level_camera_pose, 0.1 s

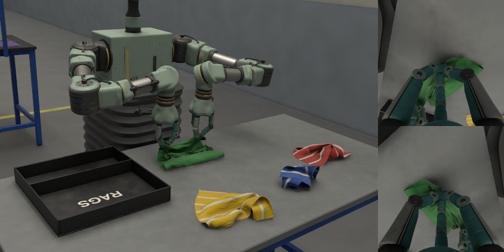R -67 592 1443, -3 100 8, 42 -6 91, 0, tips 0 -6 146, 4 3 147, -8 6 146. L 59 594 1541, -6 100 3, 99 6 13, 0, tips 0 7 146, 6 0 147, -8 -6 148. Base. Camera 655, 1 34 94, 100 -4 0
R483648611497600508542494591000t500500500i500500500m500500500 L515649635494600503599506513000t500500500i500500500m500500500 B500500500

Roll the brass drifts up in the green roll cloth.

R485646608501600504544496590033t500525483i470482470m529482475 L517646632497600500599503515036t500475483i466516470m533521471
